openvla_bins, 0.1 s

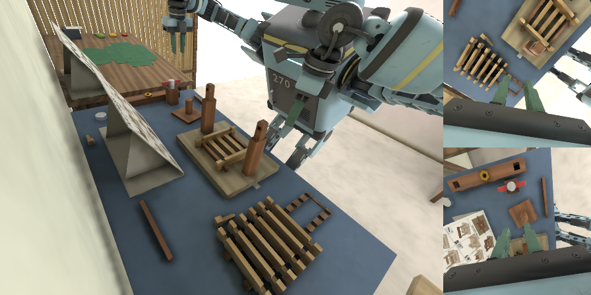R -187 -422 874, -12 76 64, 80 -31 51, 28. L 177 -75 508, -18 71 68, 47 -54 70, 29. Base. Camera 567, 11 -75 -65

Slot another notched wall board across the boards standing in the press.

128 128 128 128 128 128 64 131 133 124 125 139 136 68 128 128 128
